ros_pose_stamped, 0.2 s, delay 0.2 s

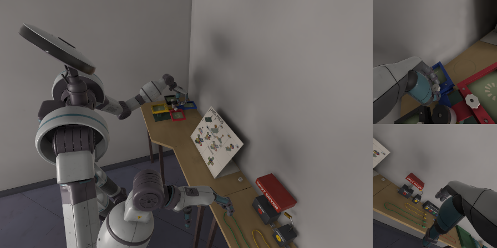R 395 -574 386, 27 -26 -93, 95 -11 30, 119, tips 21 -14 152, 30 130 154, 6 130 155. L 711 526 115, -1 0 -100, -99 11 1, 17, tips 22 -39 153, 34 -78 155, 9 -74 154. Base. Camera 200 -827 1019, 30 72 -62, 93 -36 3
right_pose: {position: {x: 0.3954, y: -0.5742, z: 0.3856}, orientation: {x: 0.743, y: 0.642, z: 0.017, w: 0.189}}
right_gripper: {position: 0.1190}
right_thumb: {thumb_x: 0.0213, thumb_y: -0.0136, thumb_z: 0.1519}
right_index: {index_x: 0.0299, index_y: 0.1296, index_z: 0.1536}
right_middle: {middle_x: 0.0057, middle_y: 0.1303, middle_z: 0.1545}
left_pose: {position: {x: 0.7113, y: 0.5261, z: 0.1152}, orientation: {x: 0.666, y: -0.746, z: -0.004, w: 0.003}}
left_gripper: {position: 0.0166}
left_thumb: {thumb_x: 0.0217, thumb_y: -0.0389, thumb_z: 0.1531}
left_index: {index_x: 0.0342, index_y: -0.0780, index_z: 0.1547}
left_middle: {middle_x: 0.0088, middle_y: -0.0739, middle_z: 0.1537}
base: {forward: 0.0000, left: 0.0000, turn_left: 0.000}

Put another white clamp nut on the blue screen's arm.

right_pose: {position: {x: 0.3956, y: -0.5738, z: 0.3858}, orientation: {x: 0.743, y: 0.642, z: 0.017, w: 0.189}}
right_thumb: {thumb_x: 0.0212, thumb_y: -0.0135, thumb_z: 0.1519}
right_index: {index_x: 0.0300, index_y: 0.1295, index_z: 0.1536}
right_middle: {middle_x: 0.0057, middle_y: 0.1302, middle_z: 0.1545}
left_pose: {position: {x: 0.7103, y: 0.5262, z: 0.1120}, orientation: {x: 0.665, y: -0.746, z: -0.006, w: 0.005}}
left_gripper: {position: 0.0204}
left_thumb: {thumb_x: 0.0218, thumb_y: -0.0371, thumb_z: 0.1531}
left_index: {index_x: 0.0343, index_y: -0.0798, index_z: 0.1548}
left_middle: {middle_x: 0.0088, middle_y: -0.0760, middle_z: 0.1535}
base: {forward: -0.0001, left: 0.0000, turn_left: 0.000}
